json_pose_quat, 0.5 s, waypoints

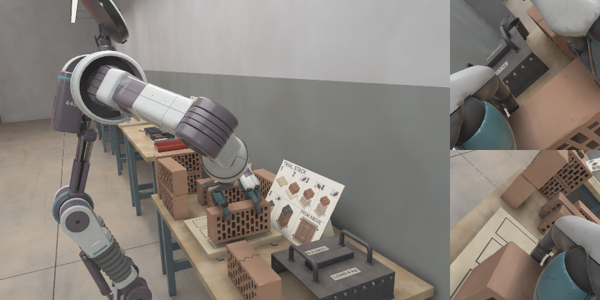R 406 -247 157, 18 -2 -98, 11 99 0, 44, tips 23 15 153, 23 102 155, 8 55 79. L 541 -262 156, 19 -3 -98, 11 99 0, 44, tips 21 -14 153, 22 -101 155, 9 -56 78. Base. Camera -209 -1404 752, 47 85 -25, 87 -49 -5
{"right": {"position": [0.406, -0.247, 0.157], "rotation": [0.093, 0.057, 0.994, -0.004], "gripper": 0.044, "thumb": [0.023, 0.015, 0.153], "index": [0.023, 0.102, 0.155], "middle": [0.008, 0.055, 0.079]}, "left": {"position": [0.541, -0.262, 0.156], "rotation": [0.098, 0.054, 0.994, -0.008], "gripper": 0.044, "thumb": [0.021, -0.014, 0.153], "index": [0.022, -0.101, 0.155], "middle": [0.009, -0.056, 0.078]}, "base": [0.000, 0.000, 0.000]}

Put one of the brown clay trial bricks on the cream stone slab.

{"right": {"position": [0.407, -0.247, 0.143], "rotation": [0.097, 0.057, 0.994, -0.004], "gripper": 0.029, "thumb": [0.024, 0.052, 0.146], "index": [0.026, 0.065, 0.147]}, "left": {"position": [0.539, -0.260, 0.143], "rotation": [0.099, 0.057, 0.993, -0.008], "gripper": 0.029, "thumb": [0.025, -0.052, 0.146], "index": [0.027, -0.065, 0.148]}}
